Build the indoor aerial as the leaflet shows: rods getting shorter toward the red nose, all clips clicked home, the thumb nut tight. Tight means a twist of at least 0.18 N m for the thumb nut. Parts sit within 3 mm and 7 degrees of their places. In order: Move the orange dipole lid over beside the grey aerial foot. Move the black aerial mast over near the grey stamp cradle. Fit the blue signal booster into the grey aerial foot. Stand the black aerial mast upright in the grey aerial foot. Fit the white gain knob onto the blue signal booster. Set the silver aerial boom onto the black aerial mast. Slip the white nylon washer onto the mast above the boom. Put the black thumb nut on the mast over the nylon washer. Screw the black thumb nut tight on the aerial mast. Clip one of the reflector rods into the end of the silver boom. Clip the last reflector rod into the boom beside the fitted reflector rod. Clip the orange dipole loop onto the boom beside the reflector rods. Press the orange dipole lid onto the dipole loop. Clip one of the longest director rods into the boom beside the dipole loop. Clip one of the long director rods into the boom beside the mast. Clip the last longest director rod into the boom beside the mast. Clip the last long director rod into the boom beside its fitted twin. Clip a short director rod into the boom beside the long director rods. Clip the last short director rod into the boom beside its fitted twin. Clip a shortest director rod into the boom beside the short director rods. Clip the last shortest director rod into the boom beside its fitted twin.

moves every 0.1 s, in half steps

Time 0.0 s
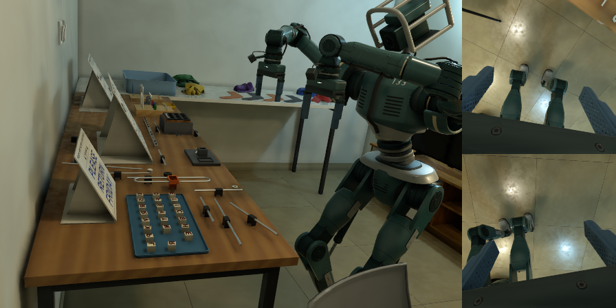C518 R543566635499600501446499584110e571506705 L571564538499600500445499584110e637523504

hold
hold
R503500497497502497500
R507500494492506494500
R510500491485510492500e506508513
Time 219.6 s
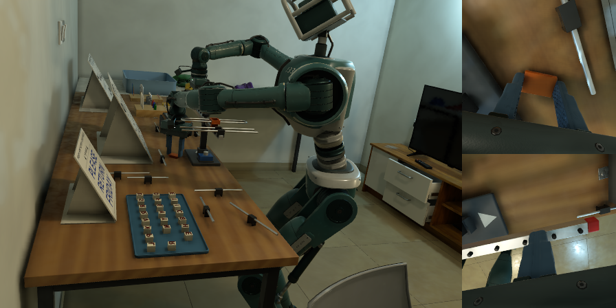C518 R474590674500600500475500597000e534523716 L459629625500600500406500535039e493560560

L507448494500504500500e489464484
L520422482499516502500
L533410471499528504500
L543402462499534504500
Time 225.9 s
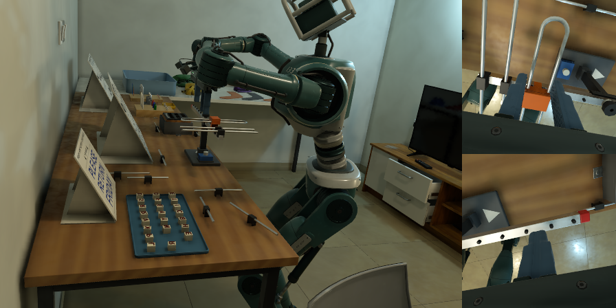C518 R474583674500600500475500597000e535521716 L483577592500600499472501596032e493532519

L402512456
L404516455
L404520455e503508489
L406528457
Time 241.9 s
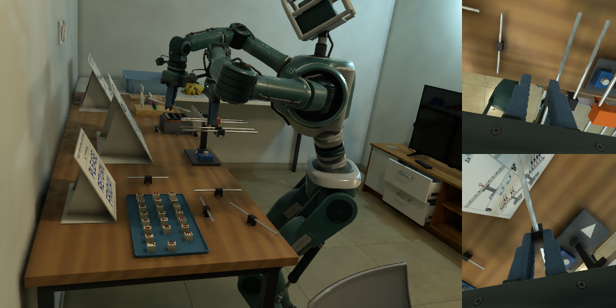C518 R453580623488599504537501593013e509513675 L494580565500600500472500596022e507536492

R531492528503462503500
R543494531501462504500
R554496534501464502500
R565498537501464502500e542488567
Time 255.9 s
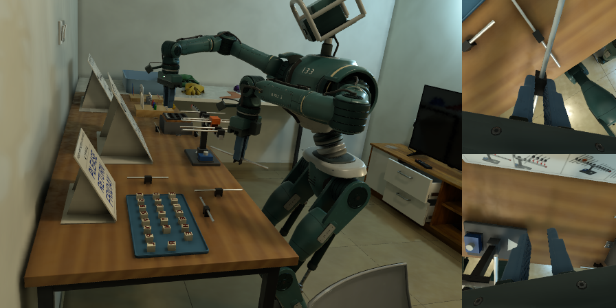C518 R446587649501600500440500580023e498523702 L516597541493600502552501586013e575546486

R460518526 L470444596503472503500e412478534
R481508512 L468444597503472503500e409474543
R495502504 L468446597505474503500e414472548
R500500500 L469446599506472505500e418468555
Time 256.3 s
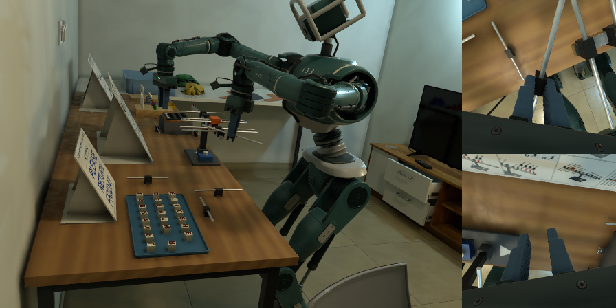C518 R443589651500600500440500580023e497524701 L510585562490599503534501594013e556541495

L469450599504472505500
L469454601503472503500
L467460601503470503500
L466466604504470505500
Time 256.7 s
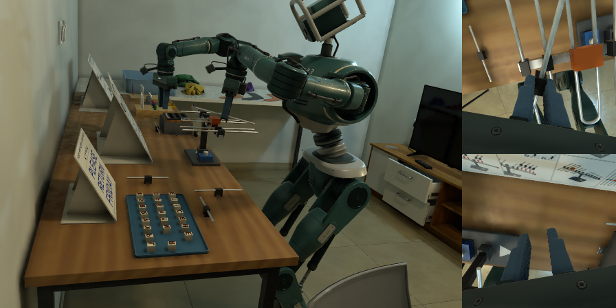C518 R443589651500600500440500580023e497525701 L503576583486599501513500599013e540534511

L464472606502470506500
L465484608502470506500
L465500608501470504500e454478605
L466520604501470504500
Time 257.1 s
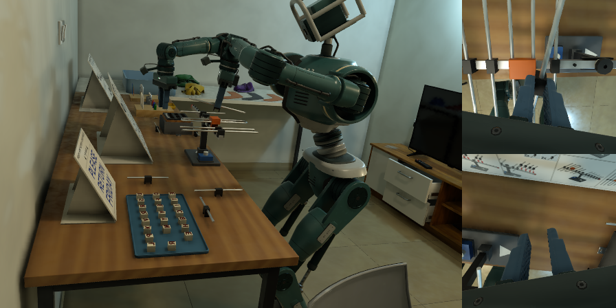C518 R443589651500600500440500580023e497525701 L496573605483599498491500600013e528529533

L468534597500472506500
L475536578500478506500
L483530555501484504500
L489516528
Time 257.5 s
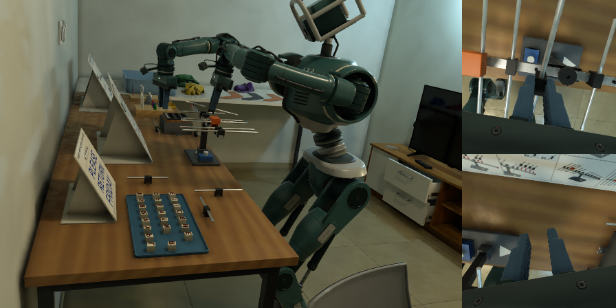C518 R443589651500600500440500580023e497525701 L491580620480598495476500597013e523530550

L496506507
L499500498500500500500
hold
L499502498
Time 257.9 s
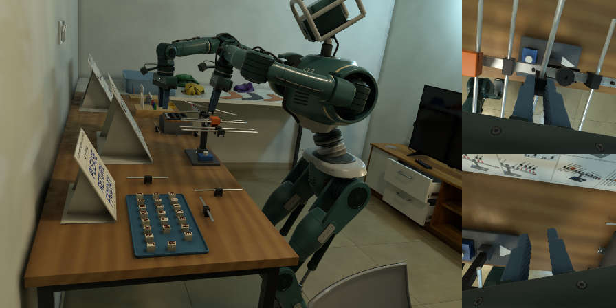C518 R443589651500600500440500580023e497525701 L491580620480598495476500597013e523531551

L499508496498498501500
L500514492498496501500
L501516489498494501500
L499516490498494499500
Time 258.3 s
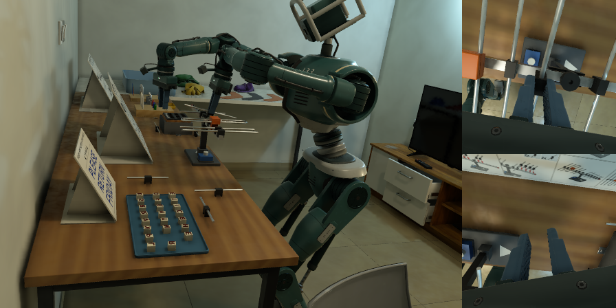C518 R443589651500600500440500580023e497525701 L491583619480598493473501596013e523532551

L500518494
L499520498498498501500
L500518500
L500514500
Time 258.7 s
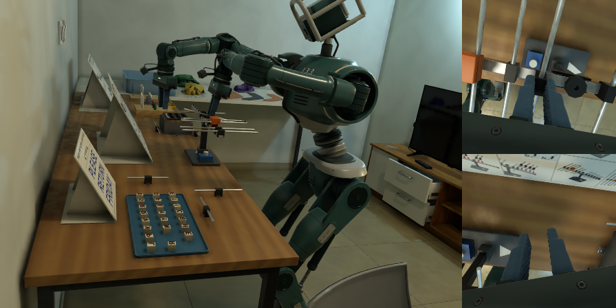C518 R443589651500600500440500580023e497525701 L490587618480598492472502596013e523533551

L496508499
L493502498
L494502500502500493500
L496502499503500489500
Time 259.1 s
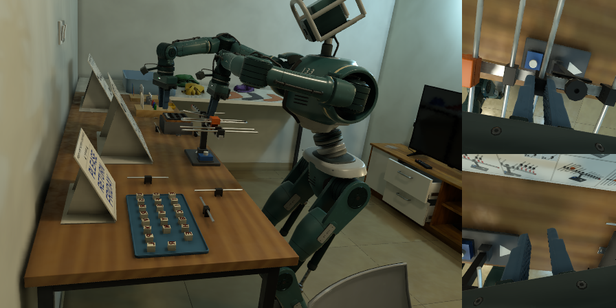C518 R443589651500600500440500580023e497525701 L490587618483598493472502596013e522534551

L496504499504500484500
L498506499505500482500
L498508499507500481500
L498510499505500482500
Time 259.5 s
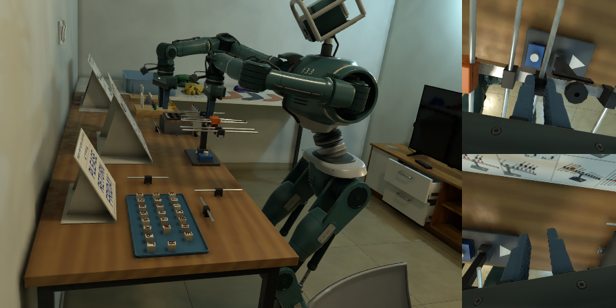C518 R443589651500600500440500580023e497525701 L489588618496600497472502596013e522537551

L499508498503500489500
L500506500
hold
hold
L500512500e500498500
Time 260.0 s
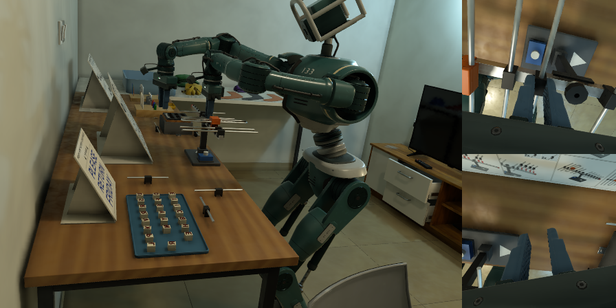C518 R443589651500600500440500580023e497525701 L489588618500600498472502596013e522539552

L500518500
L500524500
L500530500
L500534500
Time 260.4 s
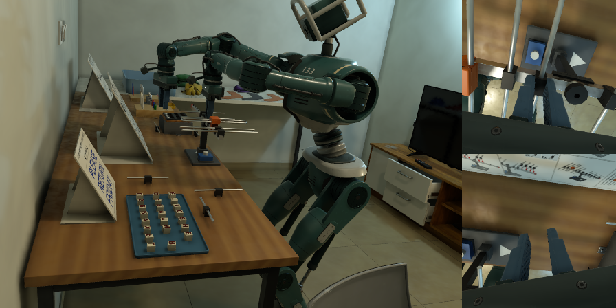C518 R443589651500600500440500580023e497524701 L489589618499600498472502596013e522538552

L500534500
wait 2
L500526500
L500518500
L500510500
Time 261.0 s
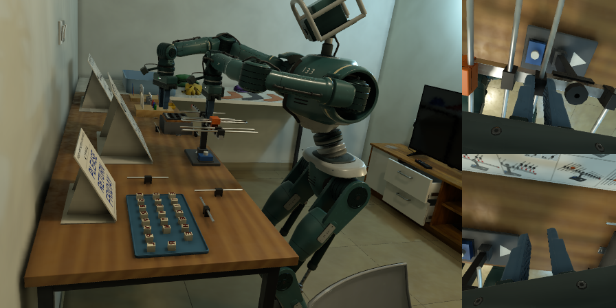C518 R443589651500600500440500580023e497525701 L489589618499600498472502596013e522538552

L500506500
L500504500
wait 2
L500504500500500500510
hold
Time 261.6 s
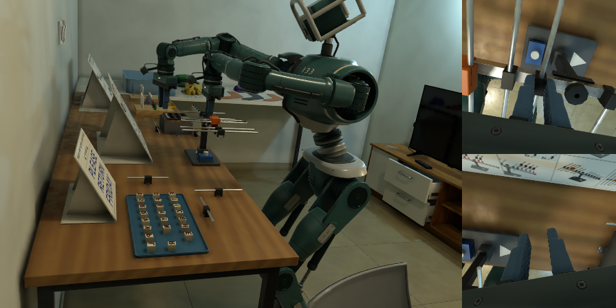C518 R443589651500600500440500580023e497524701 L489589618500600498472502596013e522538552

hold
hold
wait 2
R494508521500488500500 L501476496
R488516543500476500500 L502454487
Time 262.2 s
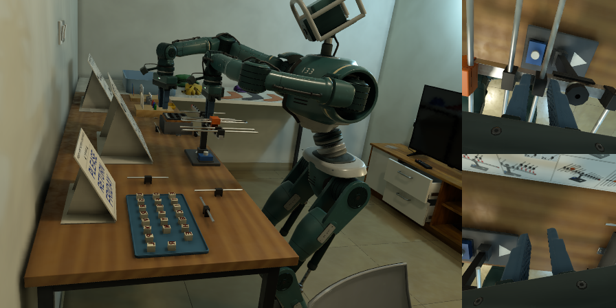C518 R442589652500600500438500578023e497525702 L489588618500600498472502596023e522537551

R483524561500468500500 L510444457
R480528568499462498500 L520450425e518472428
R479528571499460498500 L526464403
R481528570502460499500 L528482396
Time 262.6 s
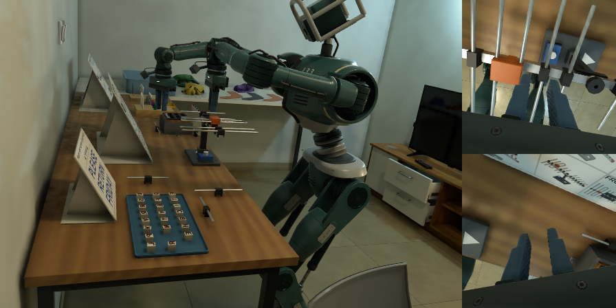C518 R439594664500600500422501563023e499530708 L492578607499600498472502596023e525532538

R481528570502460499500e511514522 L529496392
R479528571500460500500e510514520 L529506392
R479526571500460500500e507516517 L529518393502500499500
R480528573500460500500e506518515 L528528396
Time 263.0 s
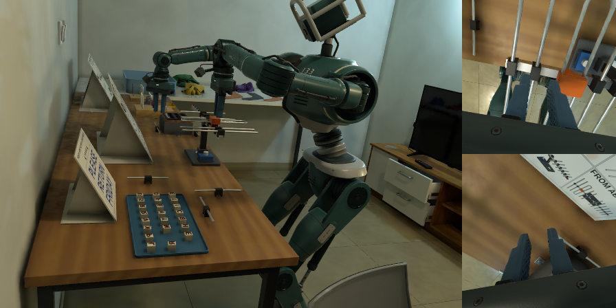C518 R435600679500600500408500538023e501533712 L498577585499600499472501596023e535535517

R479528571500460500500 L528536396
R481528570500460500500 L527544398
R481526570500460500500 L525554407
R479528571500460500500 L521562417e565530444
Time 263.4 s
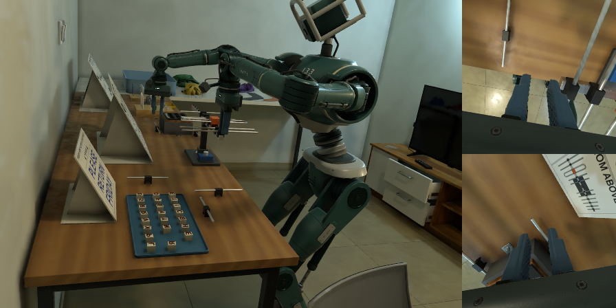C518 R431606696500600500400500507023e501538714 L505587561500600500472500596023e549541501

R479528571500460500500 L518554434e553520460
R480528568500460500500 L514540454
R483526561502466499500 L506520477
R486522546502474499500 L502506493
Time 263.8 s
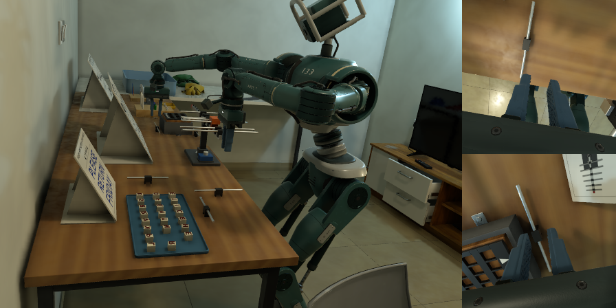C518 R427611709500600500402500482023e500543712 L507596551500600500472500596023e557545495

R492514523500484500500
R496506509 L500500500
hold
R500500500
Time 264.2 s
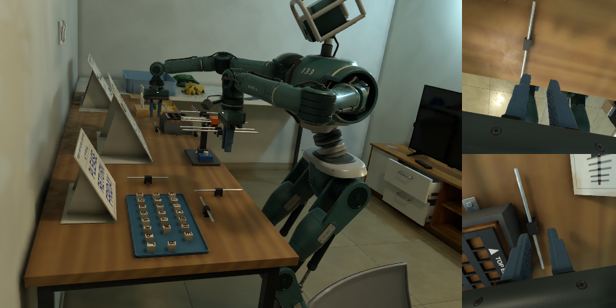C518 R426614714500600500404500473023e499545711 L508596551500600500472500596023e557545495

R502500501502500499500
R509506510504500491500
R515510516506502484500
R512510511504502486500
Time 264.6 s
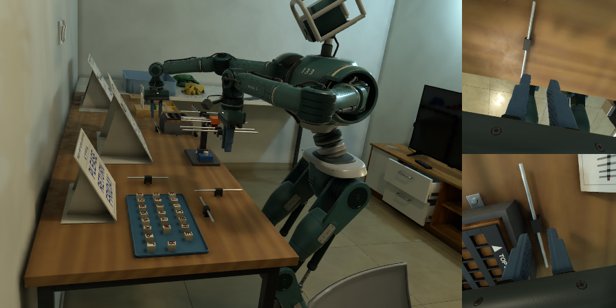C518 R427615716506600502404506473023e497546708 L508596551500600500472500596023e557545495

hold
R502500501
hold
hold
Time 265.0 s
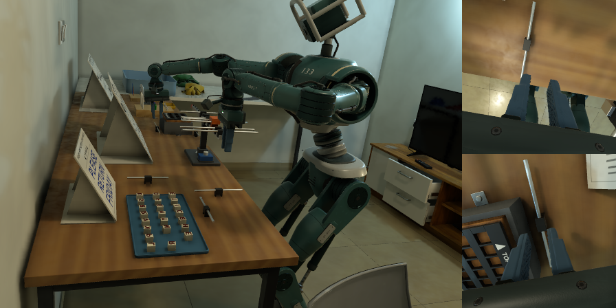C518 R428615716509600503404509474023e497547707 L508596551500600500472500596023e557545495

R500522500
R500544500
R500556500
R499552498
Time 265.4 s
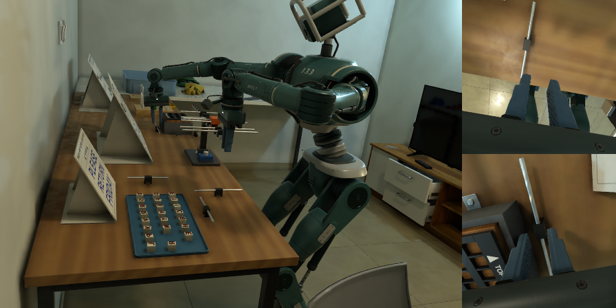C518 R428623716509600503404509474023e496551705 L507596551500600500472500596023e557545495

R500538500
R500522500
R498510501
hold
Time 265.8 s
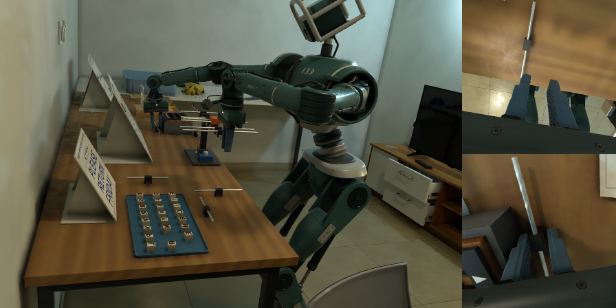C518 R428628716508600503404509474023e495555703 L508596551500600500472500596023e557545495

hold
hold
R500500500498500501477
hold
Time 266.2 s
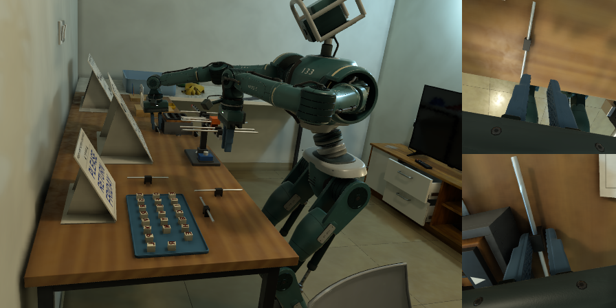C518 R428628717508600502404508474015e495555703 L508596551500600500472500596023e557545495

hold
hold
hold
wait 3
R502476499e501476510
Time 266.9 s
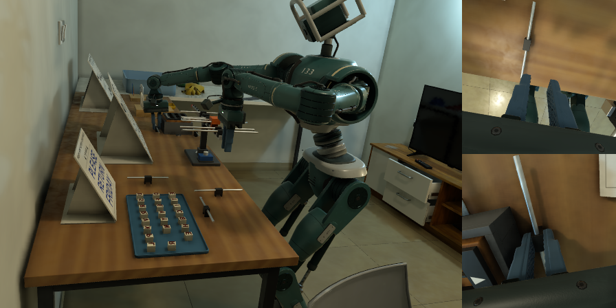C518 R428628717508600502404508474013e495555703 L508596551500600500472500596023e557545495

R503450497500498500500
R512424484500490500500
R525416470498480499500
R533422457495470497500
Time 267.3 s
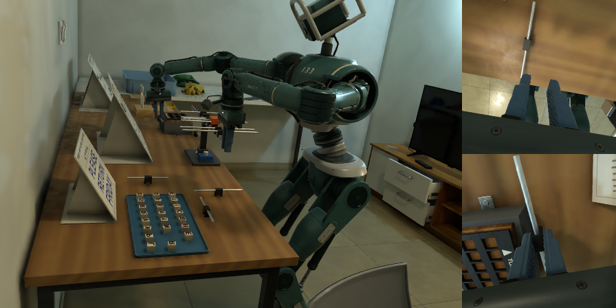C518 R431613712508600502407508464013e499544711 L507596551500600500472500596023e557544495

R540438451495466497500
R542450446495462497500e529468535
R544454443495462497500e527468528
R543454441493462498500
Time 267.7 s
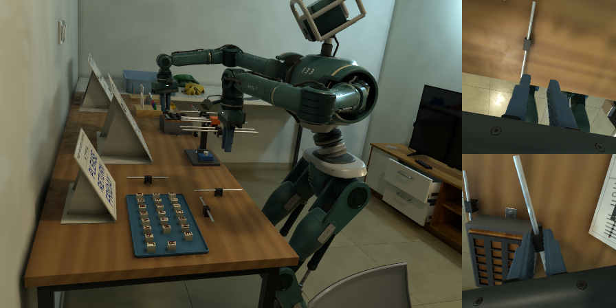C518 R439603702509600501418508443013e506537719 L508596551500600500472500596023e557545495

R544454443493462498500
R544454445494462495500
R542454444494462495500
R542458444495462497500
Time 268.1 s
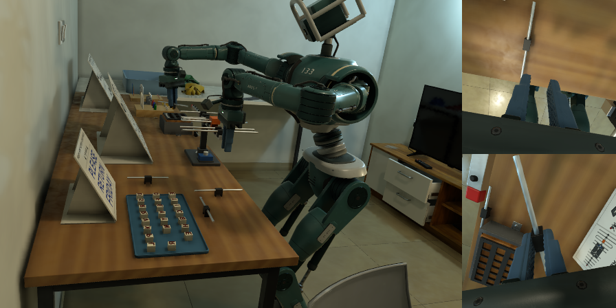C518 R449592688510599499440506420013e509534723 L507596551500600500472500596023e557545495

R542464444495464497500
R544472445494464495500
R544482445496462493500e499490496
R544488445496462495500e495484491
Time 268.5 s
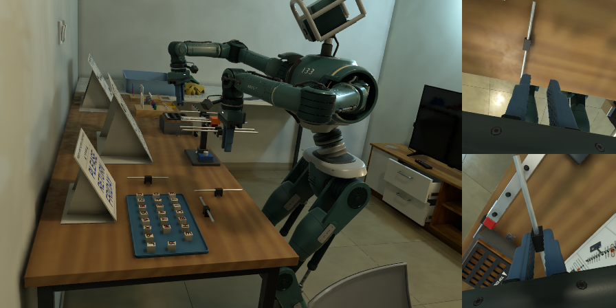C518 R458587677513599500464504407013e510532723 L507596551500600500472500596023e557545495

R544488443496462495500e493490490
R542488444496462495500e490492486
R542490446498464492500
R542488446498464492500
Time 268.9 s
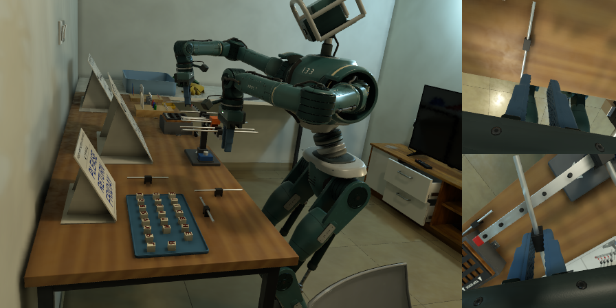C518 R467584665517599502491503401013e508529720 L507596551500600500472500596023e557545495

R544488445496462495500
R544488445496462495500
R543490448496464495500
R538490451498468494500e484486473
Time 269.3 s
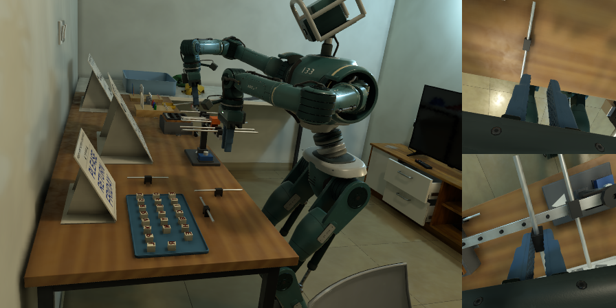C518 R476582654519598504518501402013e504528716 L507596551500600500472500596023e557545495

R531492462499472496500e486486475
R519494478e494490485
R506498492498494499500
R500500500
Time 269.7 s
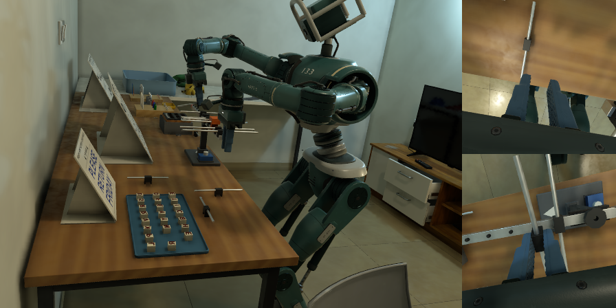C518 R479581650520598506528500404013e503526712 L508596551500600500472500596023e557545495

hold
R501502502
R500510508500504500500
R500520515498506501500
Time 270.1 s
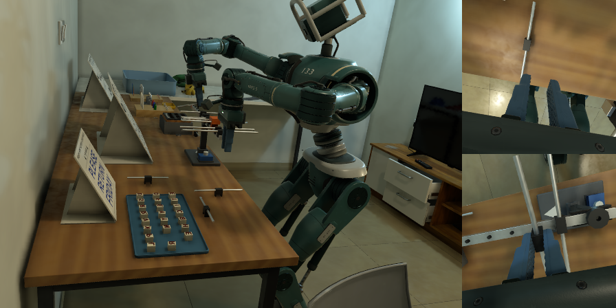C518 R479582651520598505526499404013e503527713 L508596551500600500472500596023e557545495

R500524513
R499524504
R500518500
R502514499
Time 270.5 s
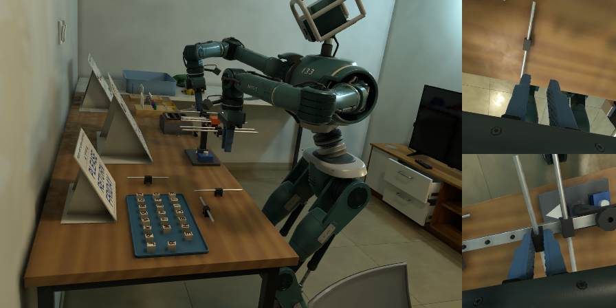C518 R479587652520598504525499403013e503529715 L507596551500600500472500596023e557545495

R504508501
R507504502
R505500503497500505500
R504502501495500512500
